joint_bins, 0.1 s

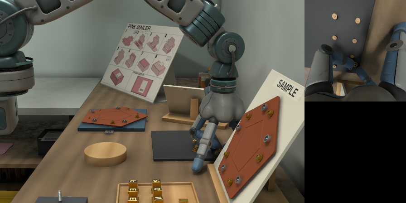R joints 58 -40 56 76 0 48 42, 600 -284 0, 0 0 -100, 50 -87 0, 12, tips 0 -16 127, 124 0 138, 0 16 127, -124 0 139. Torso joints 580. Base. Camera 81 -976 358, 42 87 -26, 90 -44 0

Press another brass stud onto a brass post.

128 128 128 128 128 128 128 20 128 128 128 128 128 128 128 128 128 128 128 128 128 128 128 128
